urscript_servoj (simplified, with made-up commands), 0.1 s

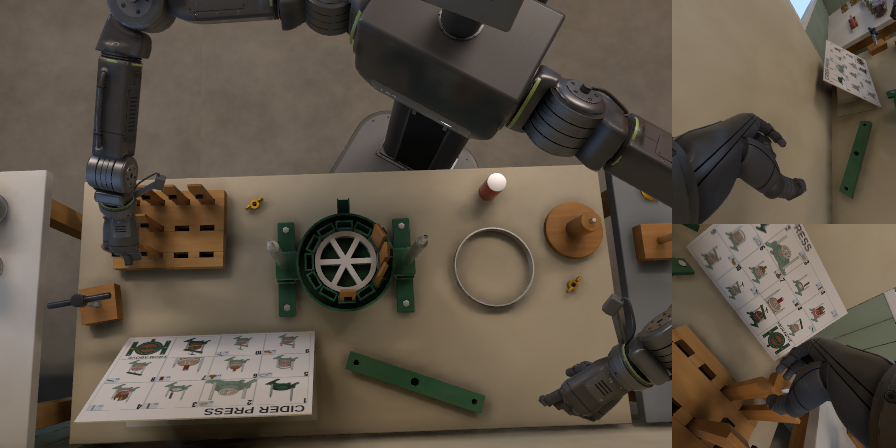R joints 92 64 -118 84 95 -26 -21, 580 -380 903, 12 -18 -98, 81 58 -1, 28, tips 13 19 105, 20 60 106, 5 59 105, -9 33 55, -18 33 50. L joints 125 98 -103 116 96 -68 1, 432 399 1141, 10 -4 -99, -93 34 -11, 32, tips 13 -9 104, 13 -70 106, 5 -36 62, -9 -34 56, -18 -32 50. Torso joints 748. Base. Camera 550 77 2048, -18 -11 -98, -50 87 0
right: servoj([1.6085, 1.1171, -2.0555, 1.4710, 1.6496, -0.4547, -0.3672])
right: rq_move(166)
right: set_thumb([0.013, 0.019, 0.105])
right: set_index([0.020, 0.060, 0.106])
right: set_middle([0.005, 0.059, 0.105])
right: set_ring([-0.009, 0.033, 0.055])
right: set_little([-0.018, 0.033, 0.050])
left: servoj([2.1790, 1.7033, -1.7960, 2.0316, 1.6716, -1.1887, 0.0098])
left: rq_move(155)
left: set_thumb([0.013, -0.009, 0.104])
left: set_index([0.013, -0.070, 0.106])
left: set_middle([0.005, -0.036, 0.062])
left: set_ring([-0.009, -0.034, 0.056])
left: set_little([-0.018, -0.032, 0.050])
set_torso([0.748])
set_base([0.000, 0.000, 0.0000])

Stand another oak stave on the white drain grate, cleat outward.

right: servoj([1.5399, 1.0883, -2.0523, 1.4270, 1.6609, -0.3964, -0.3878])
right: rq_move(167)
right: set_middle([0.005, 0.059, 0.106])
left: rq_move(153)
left: set_thumb([0.013, -0.009, 0.105])
left: set_middle([0.005, -0.037, 0.062])
left: set_ring([-0.009, -0.034, 0.055])
